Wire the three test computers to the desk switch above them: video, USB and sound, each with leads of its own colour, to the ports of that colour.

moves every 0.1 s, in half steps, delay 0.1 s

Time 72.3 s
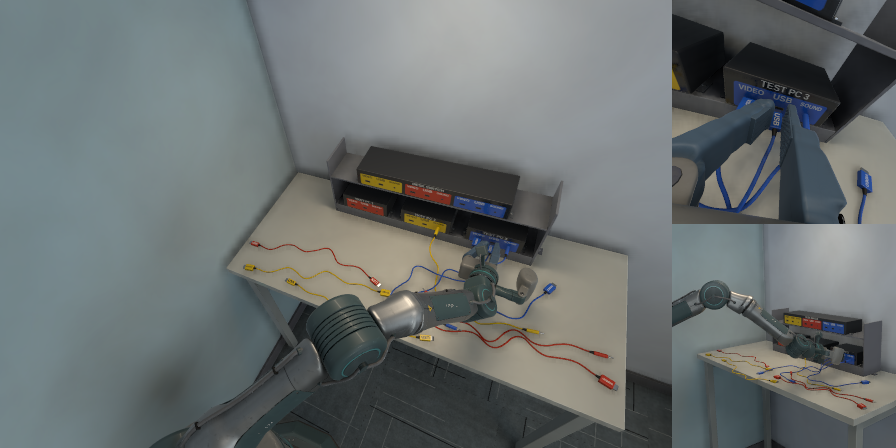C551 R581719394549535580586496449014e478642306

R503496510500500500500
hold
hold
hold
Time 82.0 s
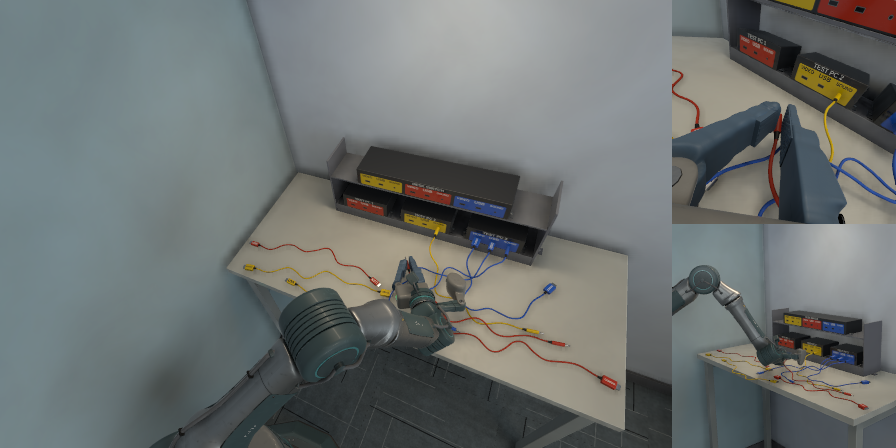C551 R519722393498528596600504501007e470628302

R453492586501534512500
R452490584500534511500
R453492583501536511500
R455492579502536511500
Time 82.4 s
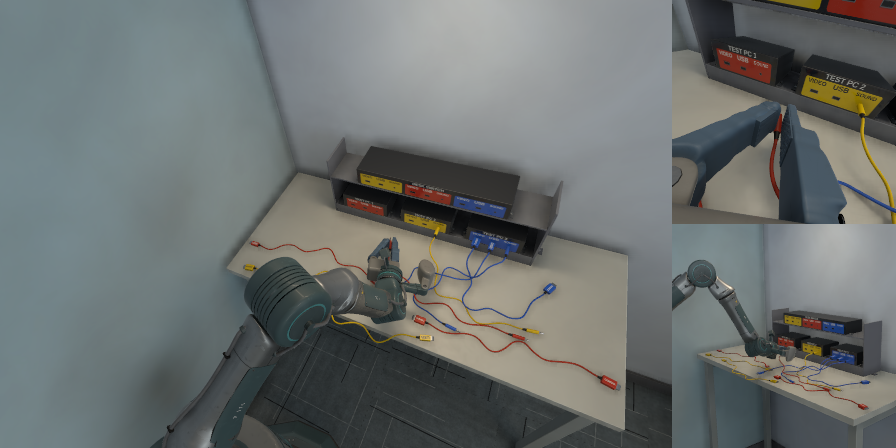C551 R509720411519528594596512477007e458623314

R455494573501532510500
R464492560500526508500
R472492546501520506500
R479494534499516504500
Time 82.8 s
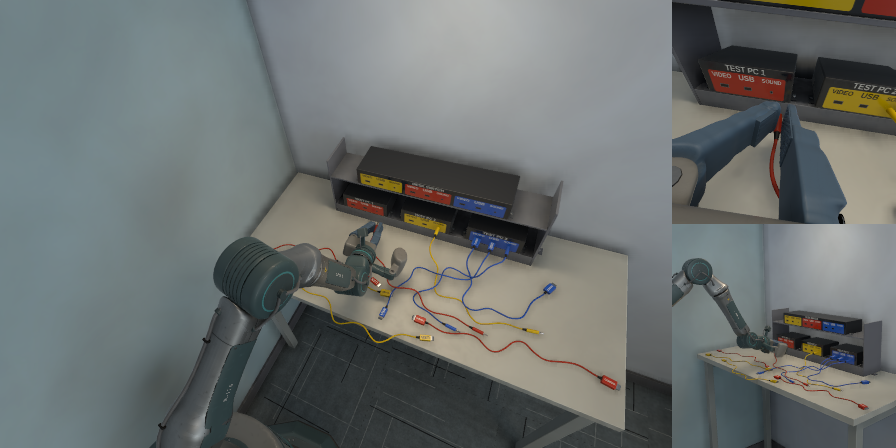C551 R501719426536530588588519457007e445621325

R485496526501512503500
R490496513
R495496504502502501500
hold
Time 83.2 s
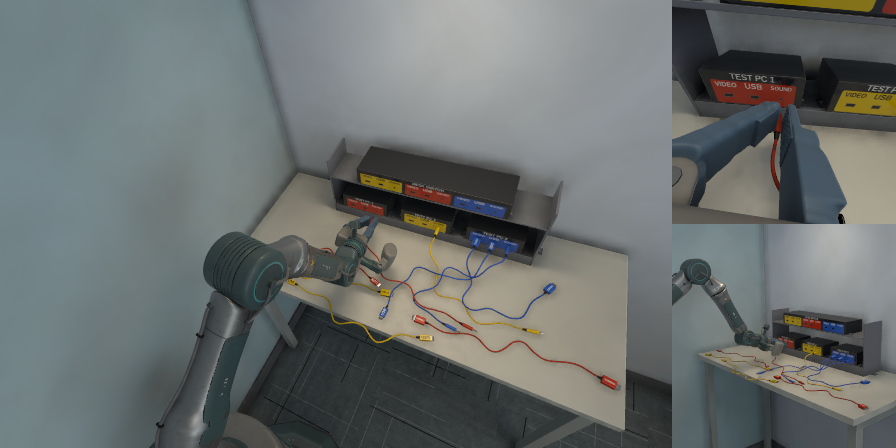C551 R498719430542530586585521451007e440621329

R501496498500500500500
hold
hold
hold
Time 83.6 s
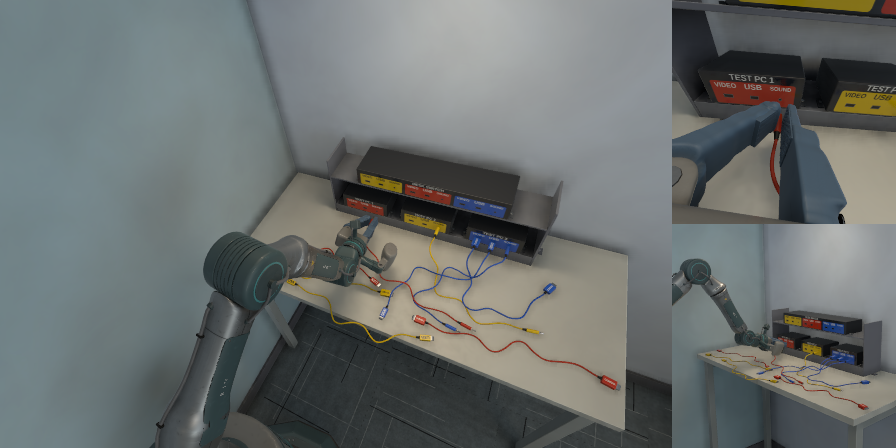C551 R499719430542530586585521451007e440621329

hold
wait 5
R503498508
R507498517
R510500525497502501500
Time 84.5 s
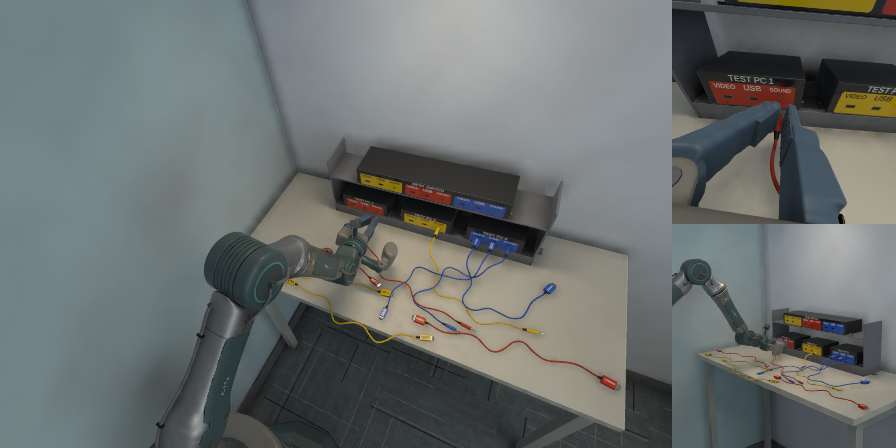C551 R499719432542530586585521451007e440622330

R510498525
R507496521
R506496514
R505498512
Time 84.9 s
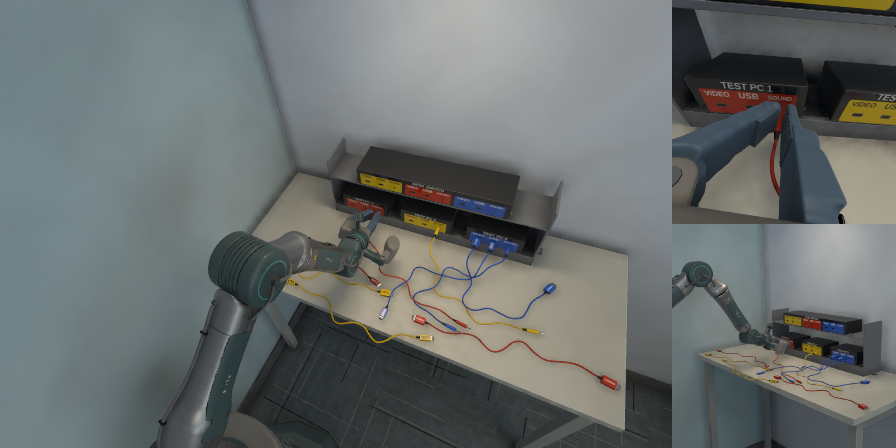C551 R502719436543532585584521450007e440624332

R505496512
hold
hold
hold
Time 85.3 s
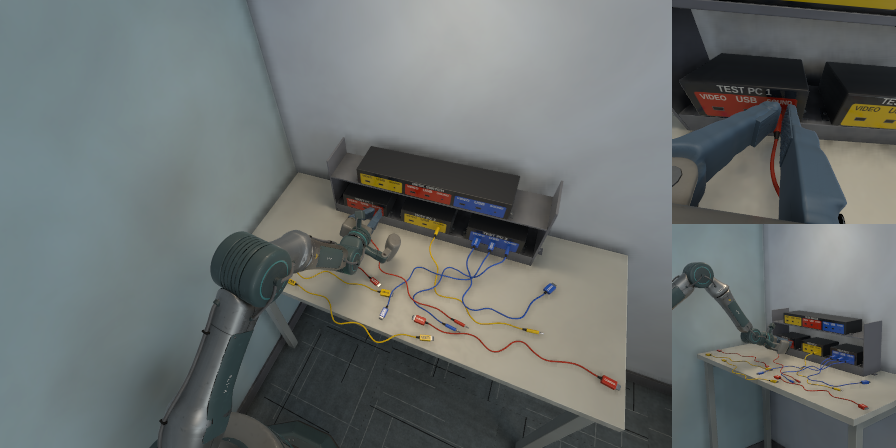C551 R502720438542532585584521450007e441625332

R500496500501500498510
R498498499501498498506
R497500496
R497504494500496500500
R495502493
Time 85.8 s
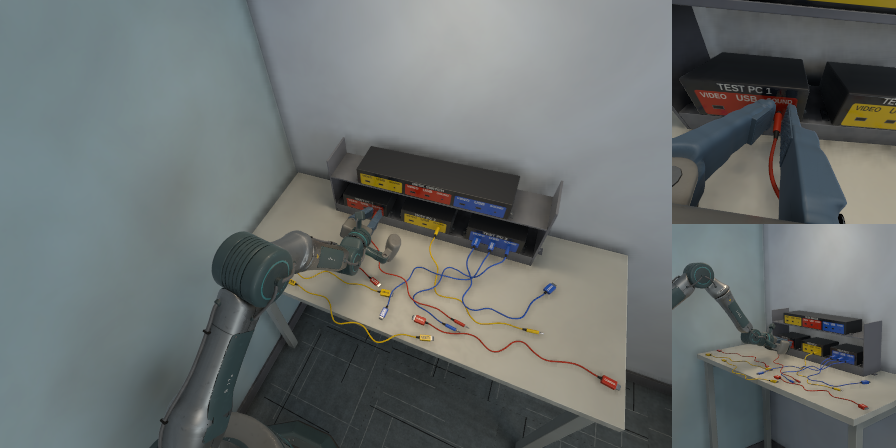C551 R502720438542531585585520451013e441625332

hold
hold
R498498499500500500487
hold
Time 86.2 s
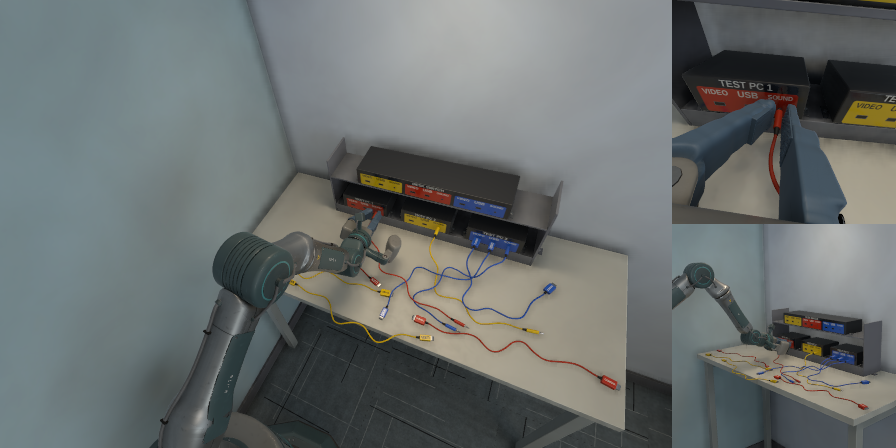C551 R502721437541531586585520452009e442625332

hold
hold
hold
R498496499497500501500
R497494501494500503500
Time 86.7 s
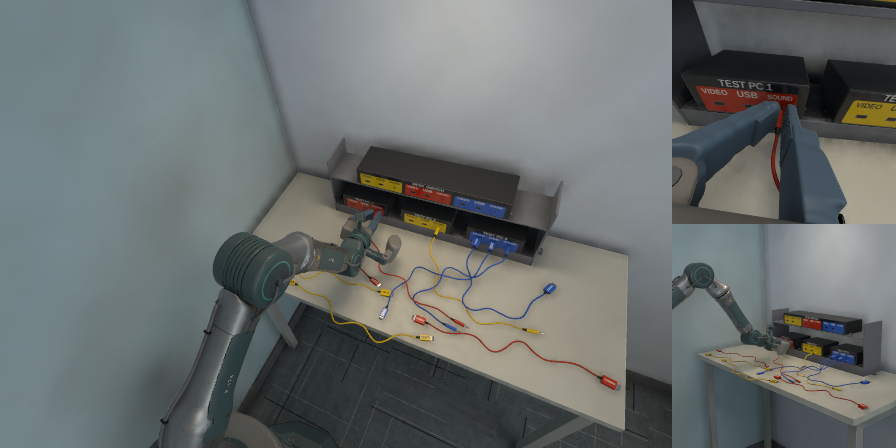C551 R502721437541532586585520452008e442625332

R500494504
R503494511
R507494516
R507494519503500499500
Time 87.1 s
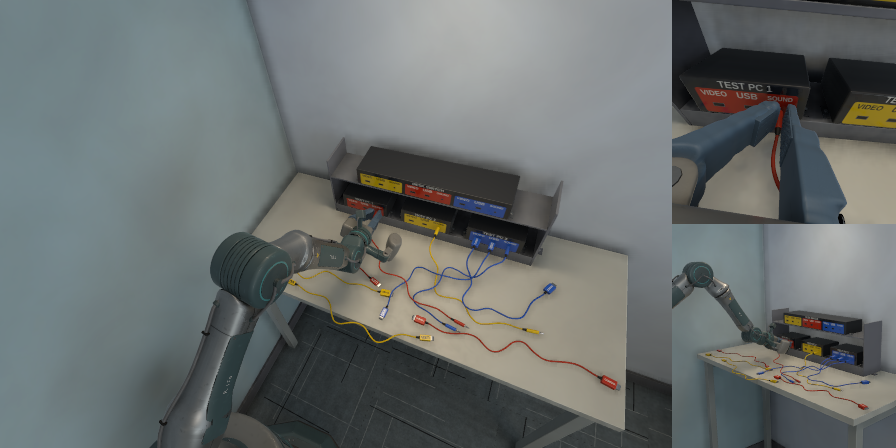C551 R502720438540535585585520451008e441625332

R509494520504500498500
R510492522
hold
hold
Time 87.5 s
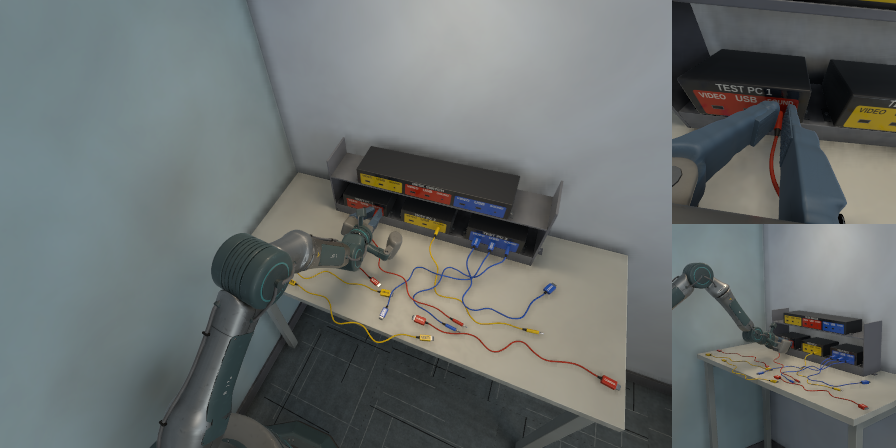C551 R503720439540535585585520452008e442626332

R504496509
R500496500503500499500
R498496496
R497498493500500500500
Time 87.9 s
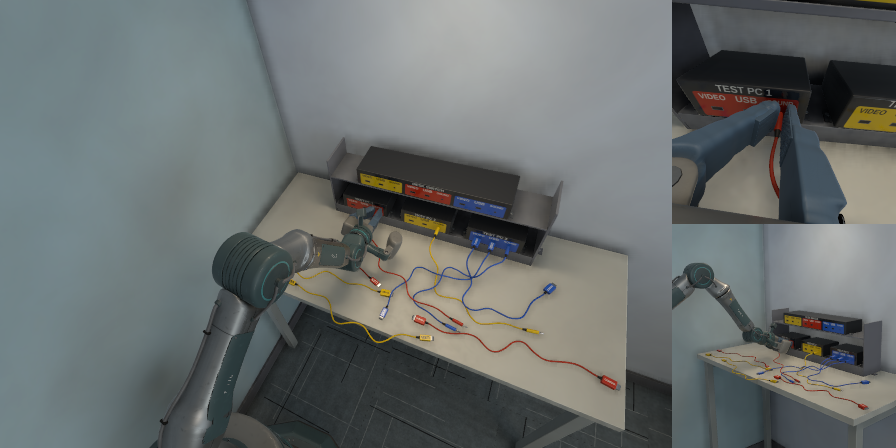C551 R503720439540534585585520451008e442626332

hold
hold
R498498496500500500510
R498498499500500500507
hold
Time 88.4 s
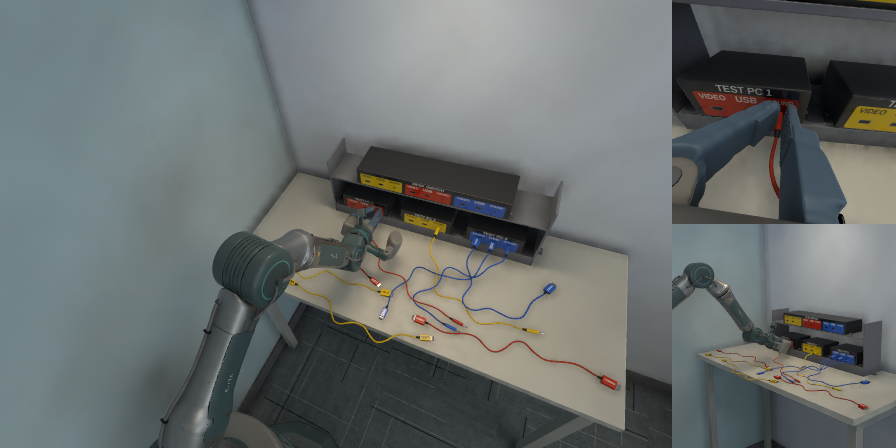C551 R503720439540534585585520451009e441625332

R500494500
R499486495
R497474486
R490454473
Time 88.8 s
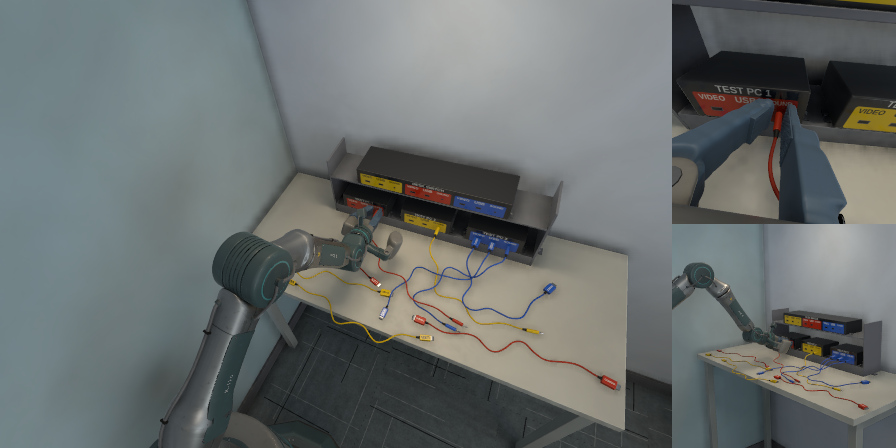C551 R503720439540534585585520451015e441625332

R486440466
R485434467
R487442476
R492458486
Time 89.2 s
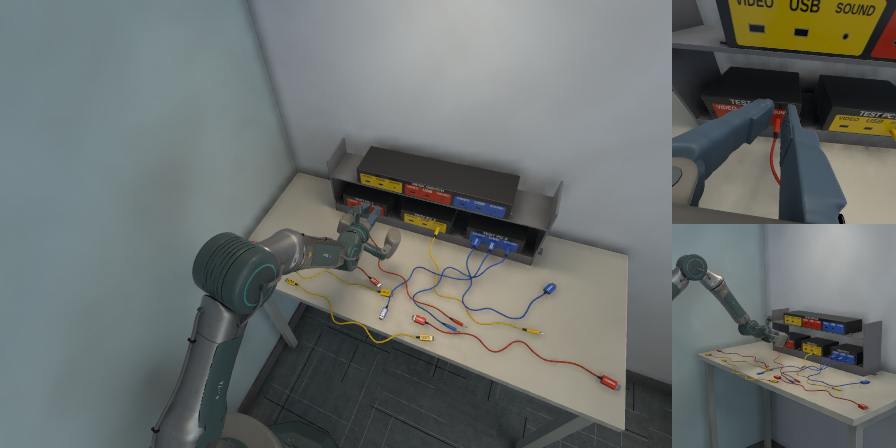C551 R501709433540534585585520451015e438616325

R495472492
hold
hold
hold
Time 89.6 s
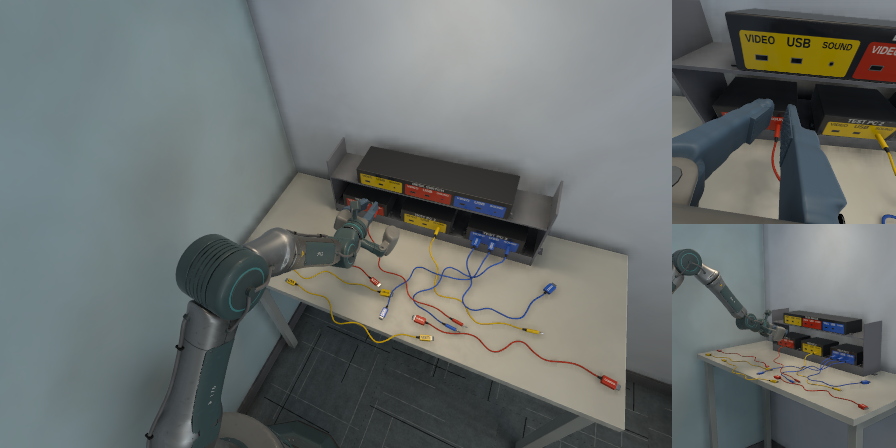C551 R500703431540534585585520451015e435612321

R498496499 B500497500
B499487500
R499496497 B498472500
B498458500
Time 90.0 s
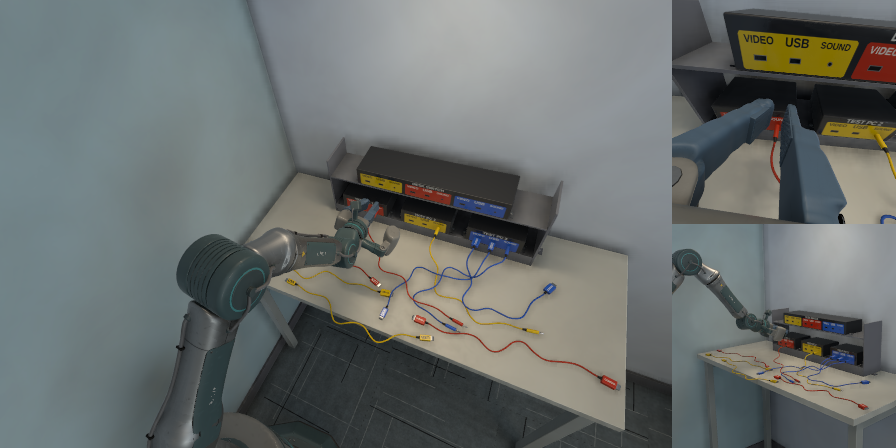C551 R500703431540534585585520451015e437612320

B498447500
B497441500
B497438500
B497439500
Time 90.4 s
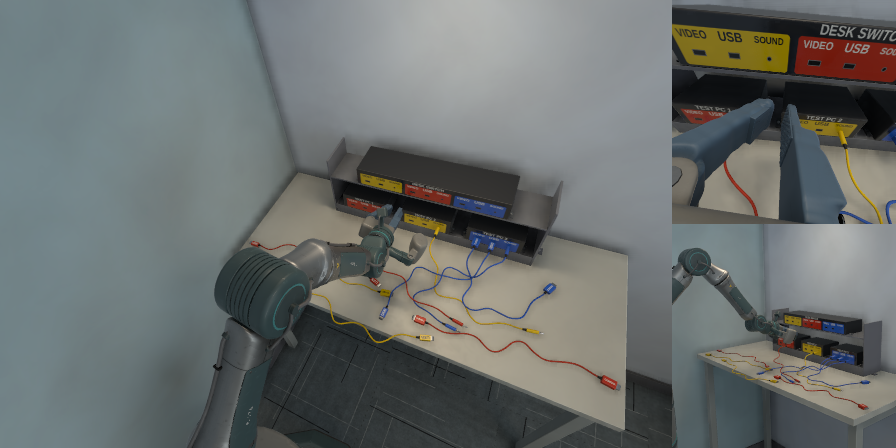C551 R519703421540534585585520451015e455612311

B497444500
B497453500
B498465499
B499480499
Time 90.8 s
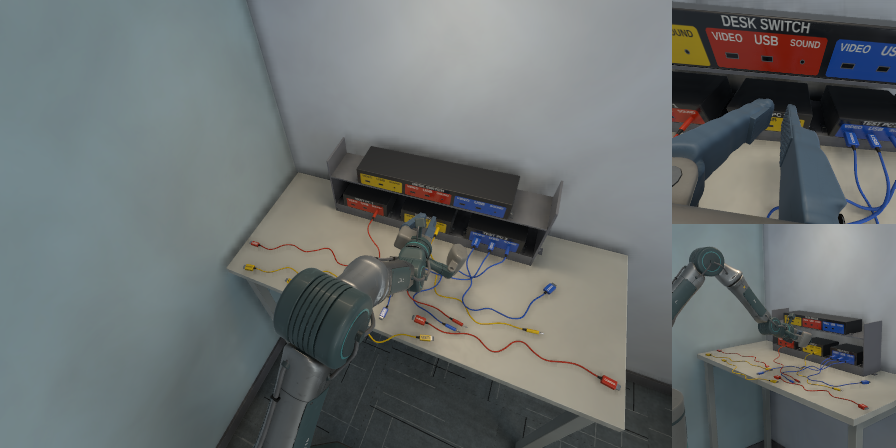C551 R540703410540534585585521452015e476612301

hold
hold
hold
hold
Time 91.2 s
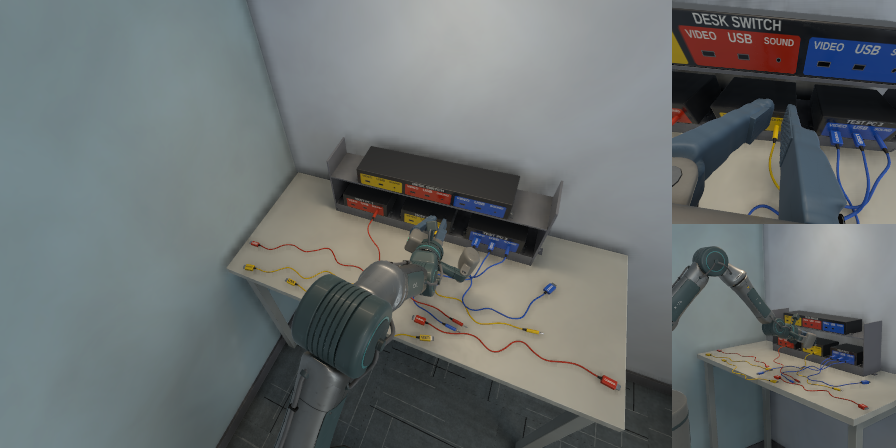C551 R544703408540534585585520451015e480612298

hold
hold
hold
R493500496497500505500
R486502492494502510503
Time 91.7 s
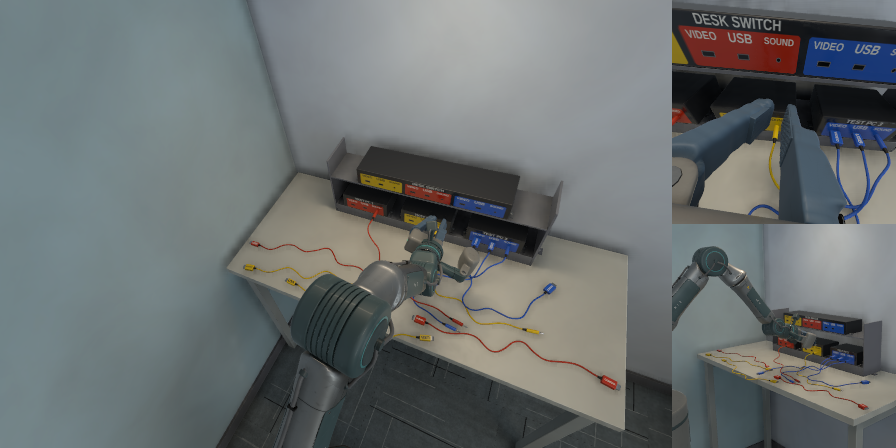C551 R545703408540534585585520451015e480612298

R477504484489506519500
R468508479483508525505
R462512474479510529500
R458514472477514529503
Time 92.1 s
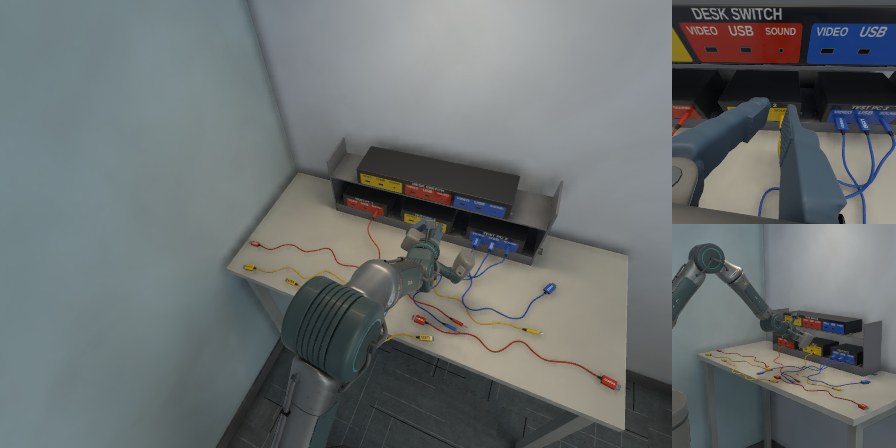C551 R541704406538545580580527447020e477609296

R456514472476516528500
R456514472474518527500
R457512474474520525500
R455514473471522522505
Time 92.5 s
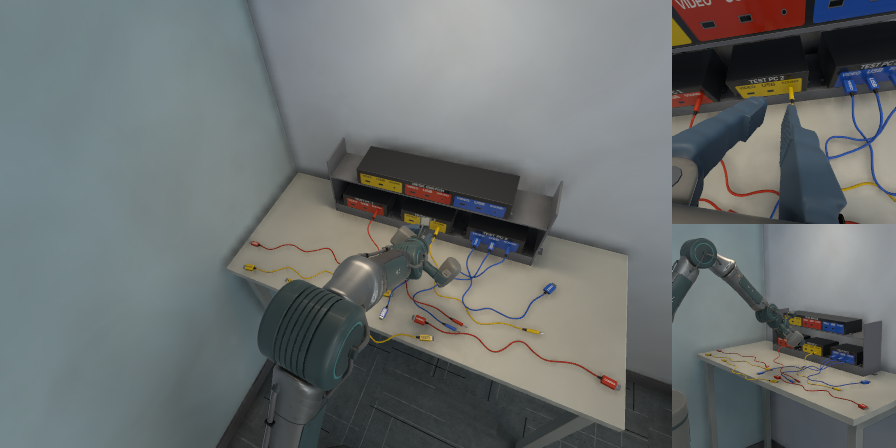C551 R532707400536565567567532433023e471604293

R455516474472524518500
R455516473472526514503
R456514475474528510500
R456514476473530509503
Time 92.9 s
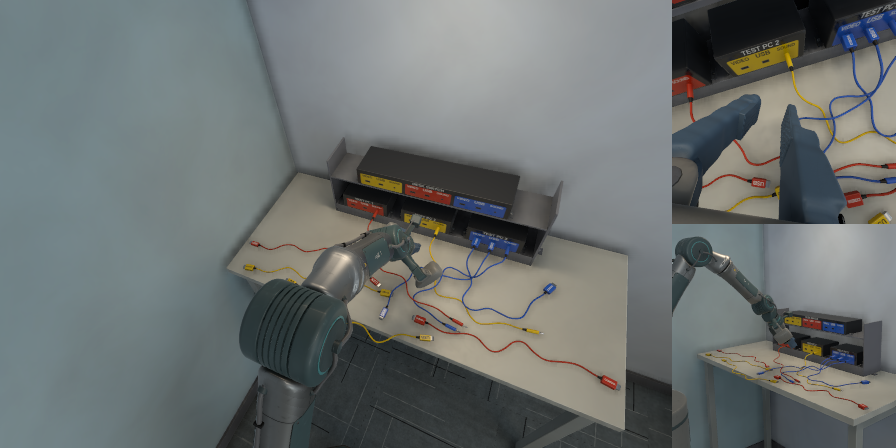C551 R525710395536579549553526419030e466603294

R457514478473530503500
R456514479473530499500
R458512479474530496500
R460512479477532494505
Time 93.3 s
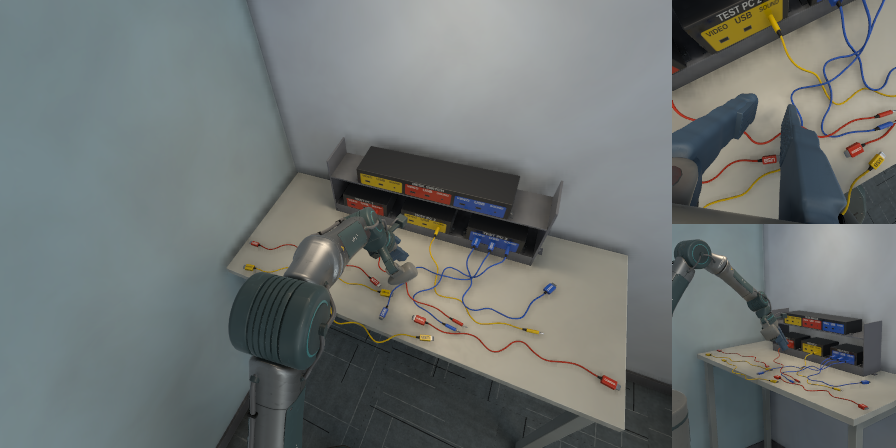C551 R515714390541588522530509405034e461606299

R459512480478532489500
R461510482478530486500
R462510484478530483500
R466510484480530479504
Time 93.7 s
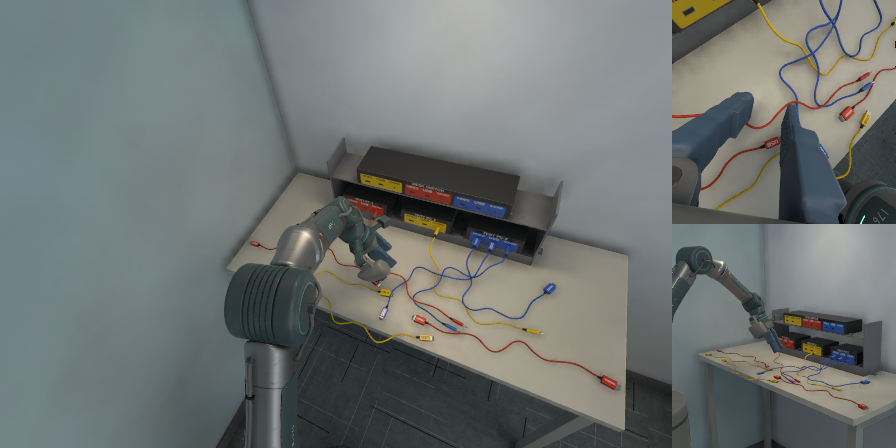C551 R506716387550587497508492401039e456611308

R465510487482528476500
R467508488485526475500
R468506489487526474500
R470506492488526470504
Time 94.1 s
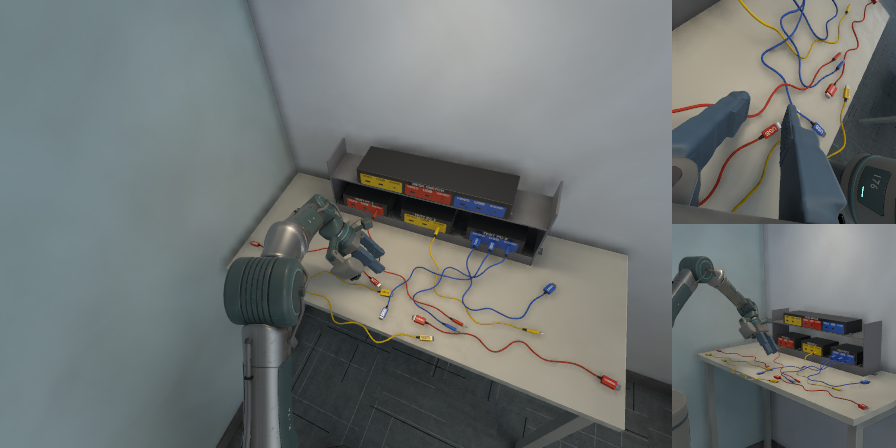C551 R499719384560576475485481403043e450620318

R472506495491524468500
R472506496492524468500
R474506498495524468500
R474508501498522466504
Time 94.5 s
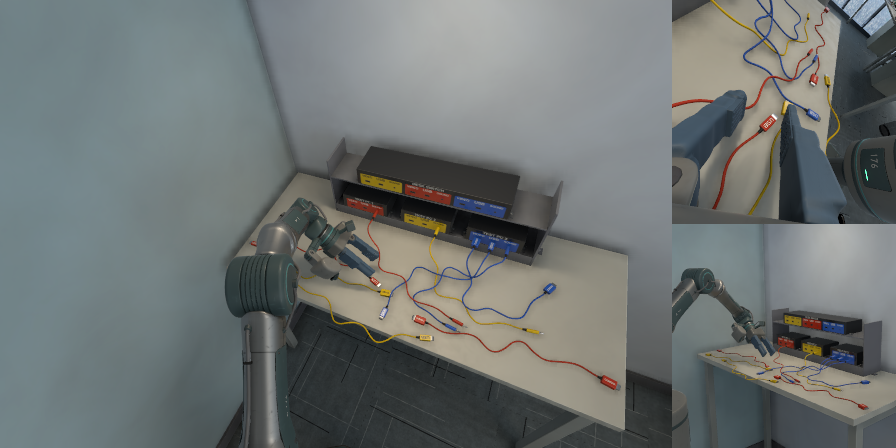C551 R493720383569559459463480409047e444632328

R474506504500520465500
R477504505501520467500
R481504506502518472500
R484504504504514477500
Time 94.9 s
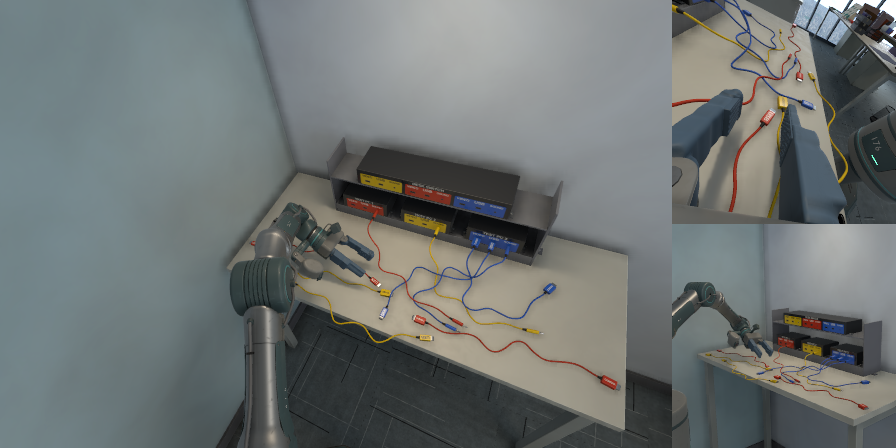C551 R487722385574542447446491416051e440647336

R490502503504508485500
R494500501501506490500
hold
hold
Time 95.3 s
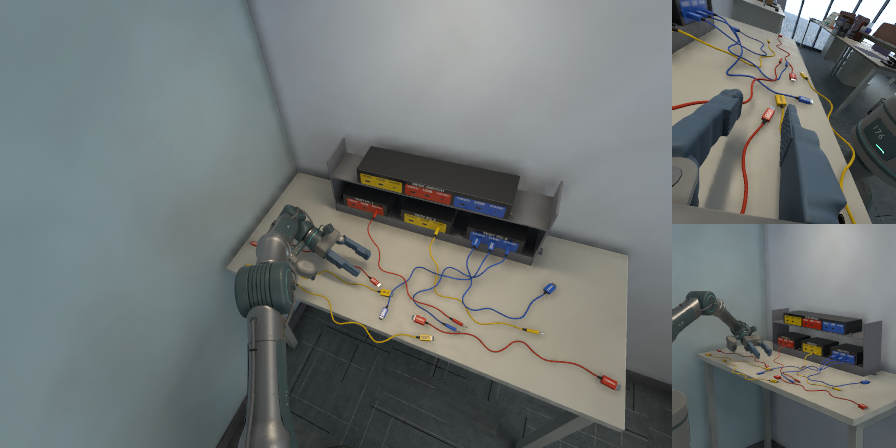C551 R484723386574534442439500421051e438656339

hold
hold
R500498497
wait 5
R504498495
hold
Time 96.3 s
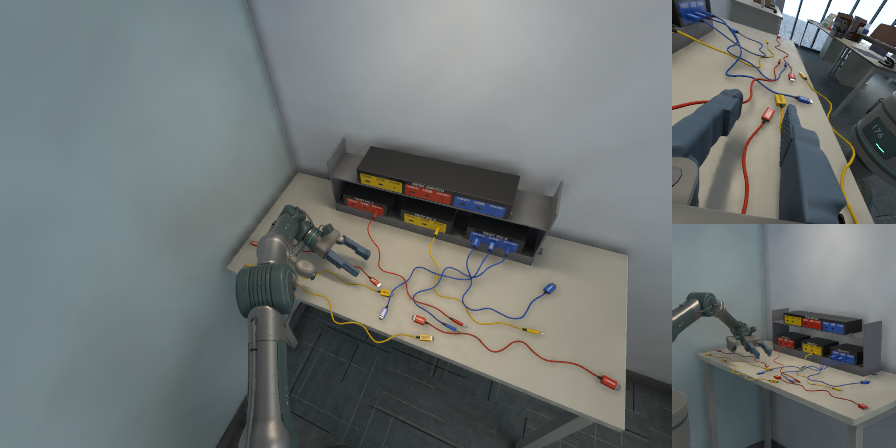C551 R484723386574533442439500421051e438657339

hold
R500496497
hold
R503498498502500499495
R510502493502502499500
R519506488500506500482
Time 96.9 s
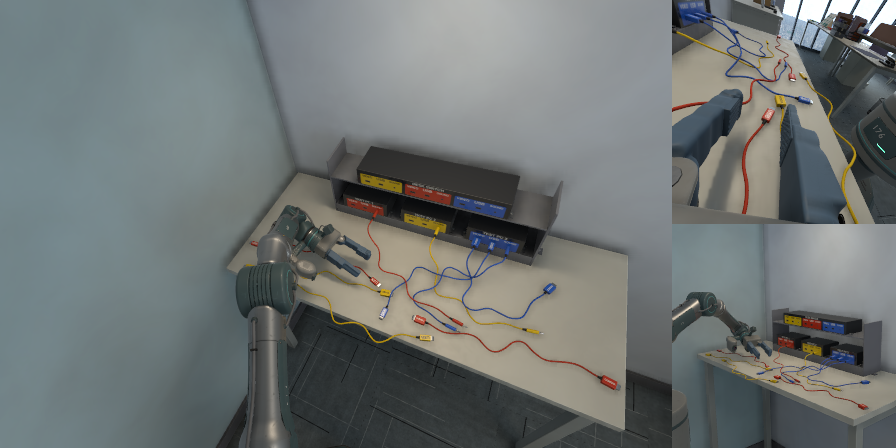C551 R485723386575533442439500421051e438656339

R532512482500510500500
R541518480502512499491
R537522482502510499500
R529520487500508500500
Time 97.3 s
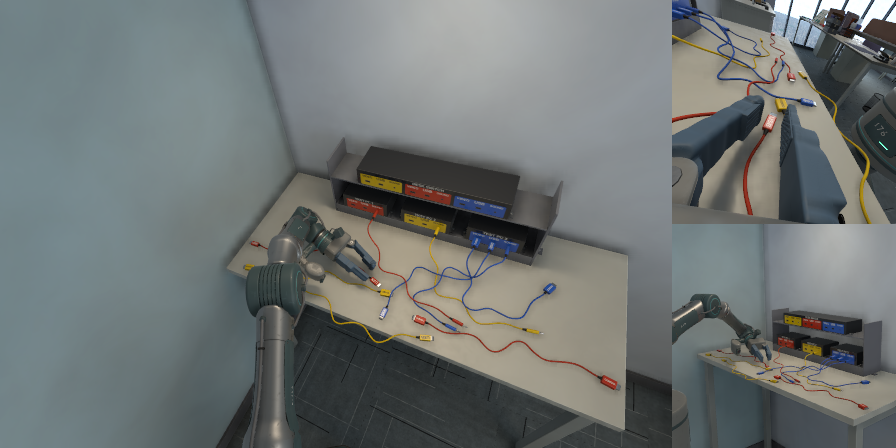C551 R491727383570533437433501426026e442658340

R516518493
R510516496
R504514496
R504514496
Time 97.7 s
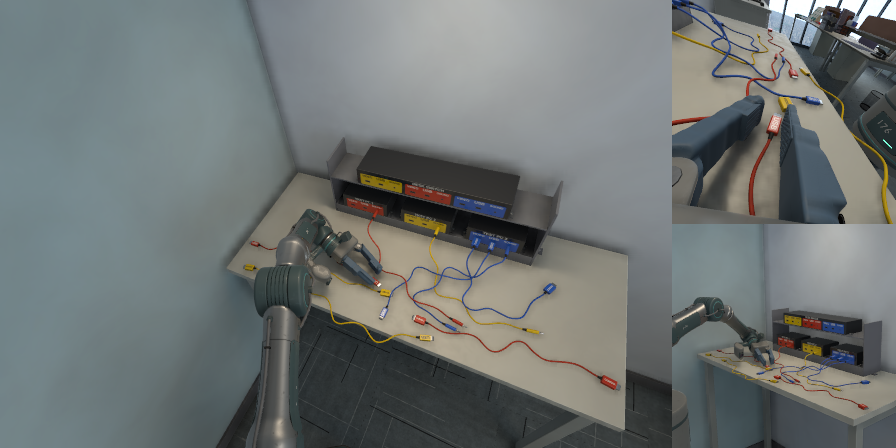C551 R494731382569533435431501427026e445662341

hold
hold
R501500499501500501474
hold
hold
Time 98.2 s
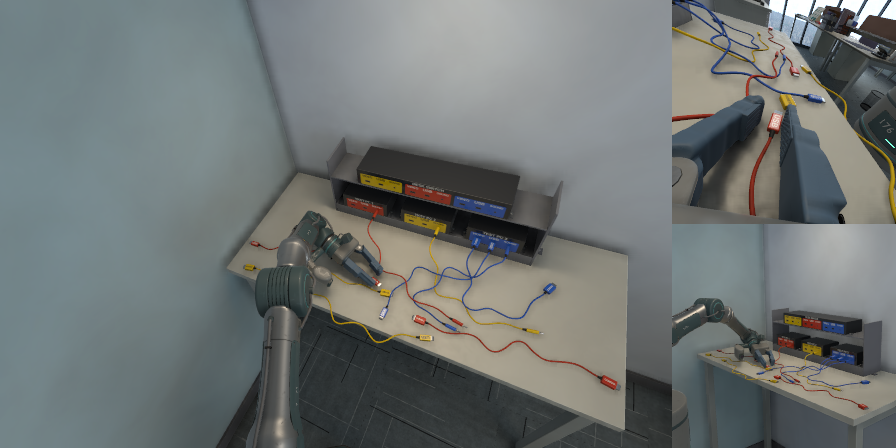C551 R495732381569533435431501427026e446663341

hold
hold
hold
hold
hold
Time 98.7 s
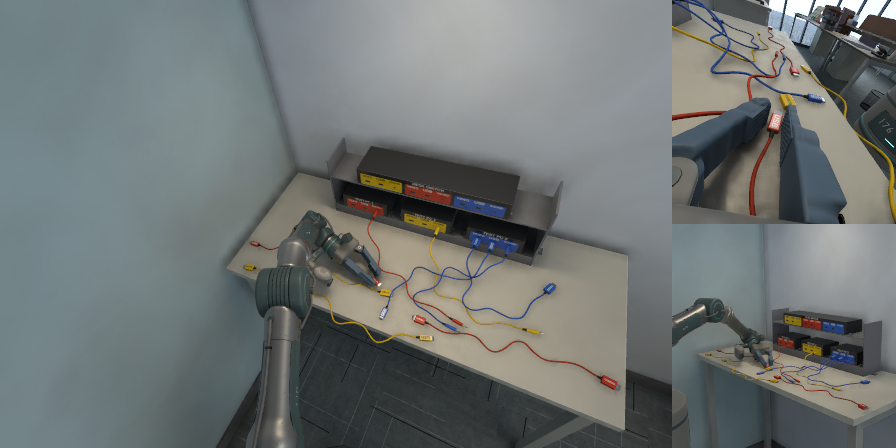C551 R495732381569533435431501427014e446663341

hold
hold
R500486500500498500500
R497470503500494500500
R497456506501484499500
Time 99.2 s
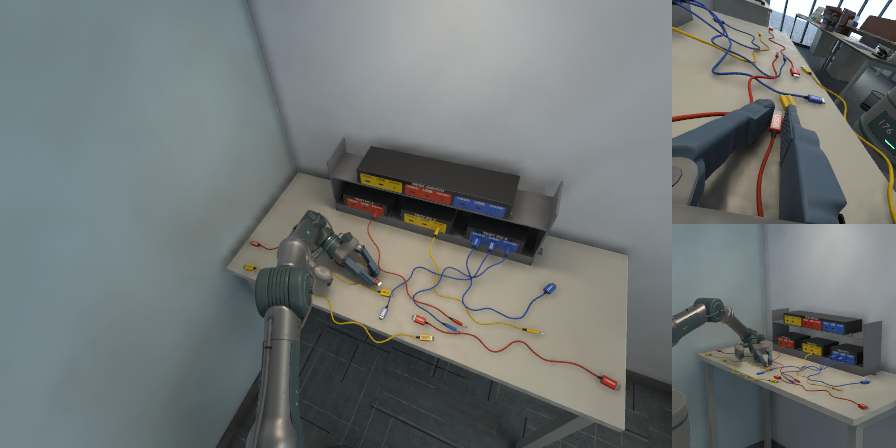C551 R495731382569533436432500427014e446663341

R498454510501474499500
R501462513500466500500
R501474514500462500500
R503484515500460500500
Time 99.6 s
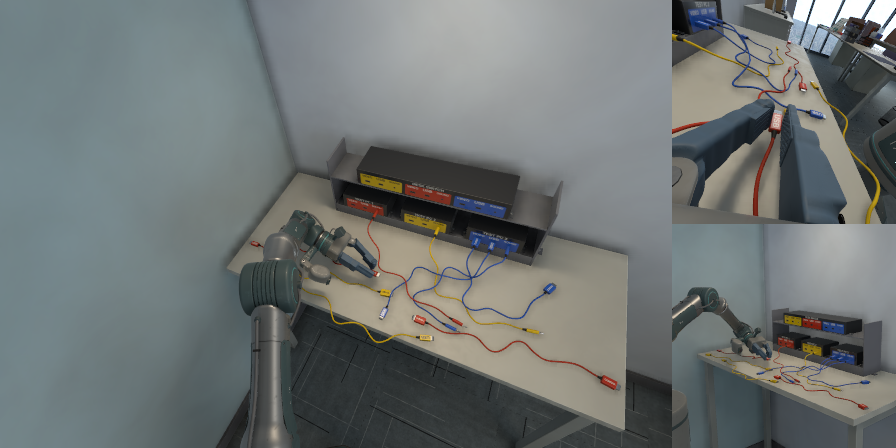C551 R494723385581532451447501415014e442651337

R502488515501460502500
R501488515501460502500
R502488514500460500500
R501490515500460500500
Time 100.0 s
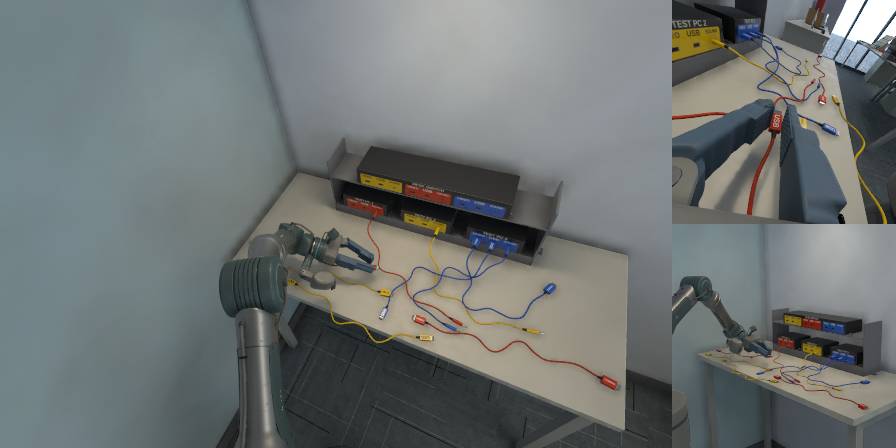C551 R495721388591533476474501403014e438639332

R499492515500460500500
R500490514500460502500
R501490514500460502500
R500490514502460500500
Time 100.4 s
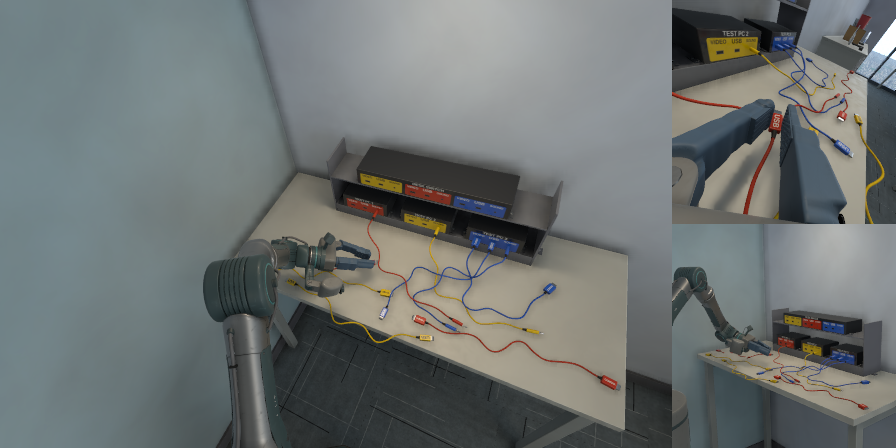C551 R495719392595532503503500400014e437629326

R501492516502460500500
R500492516500460500500
R499490516500460500500
R498490516500460500500
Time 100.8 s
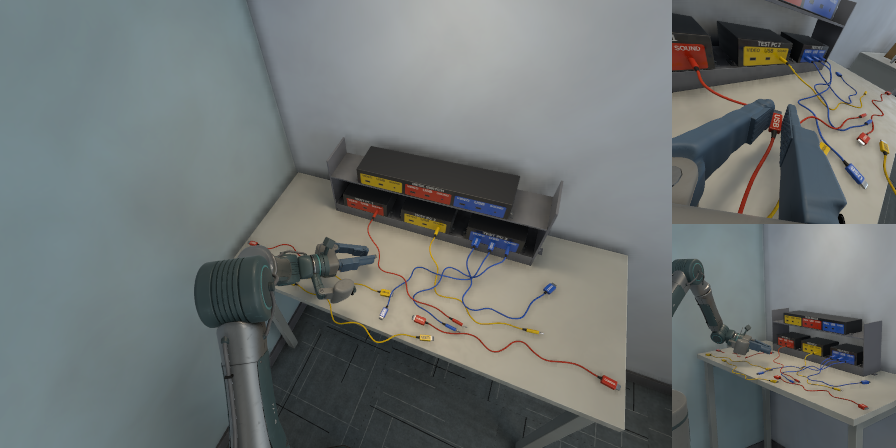C551 R495718396590532530532501405014e438621320

R496488518500462500500
R496488518500462500500
R496486520500460500500
R497482524502458501500
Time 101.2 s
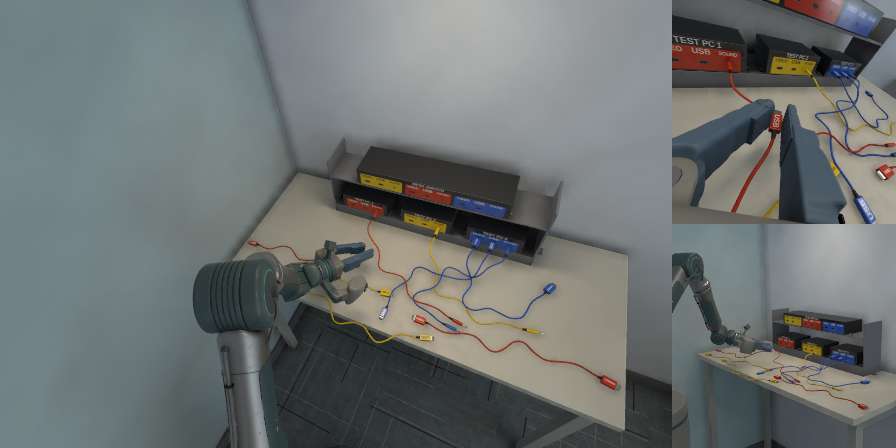C551 R494716400578532554557500418014e441616314

R495476534502460501500
R492470562500462500500
R490470592500464500500
R490486609500466500500
